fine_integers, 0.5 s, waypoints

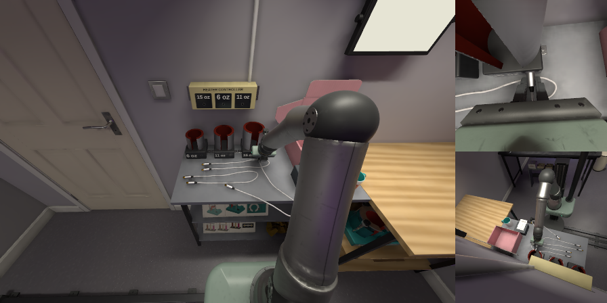R 597 -31 887, 50 0 -87, 0 -100 0, 17. Base. Head -1 43. Camera 15 149 1471, 73 -1 -68, -1 -100 0
59709,-3140,88667,30312,-5,8147,1671,0,0,0,-148,7503

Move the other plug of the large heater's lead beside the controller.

59512,-2937,89267,30408,212,8127,2970,0,26,-1,-172,7505
